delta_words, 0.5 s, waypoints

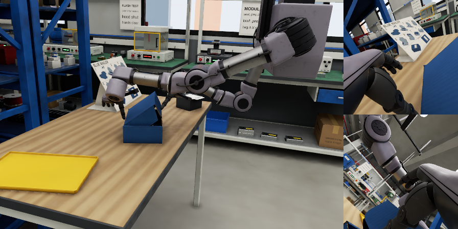R -30 316 1223, -46 42 -78, -1 -88 -47, 94, tips 17 -8 124, 25 101 126, 5 101 126, -16 101 122, -39 98 105. L -227 391 1266, 9 89 45, 50 35 -79, 92, tips 16 6 125, 25 -101 125, 5 -101 125, -16 -101 122, -39 -97 106. Base. Camera 498, 1 30 95, 100 -4 0

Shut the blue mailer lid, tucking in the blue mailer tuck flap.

R left 8 down 7 near 1 tipaway 0t498500500i500501500m500500500r500500500l500500500 L right 8 down 17 away 2 tipaway 2 tipleft 1 open 3t492503498i500500500m500500500r500500500l500499499 B500500500
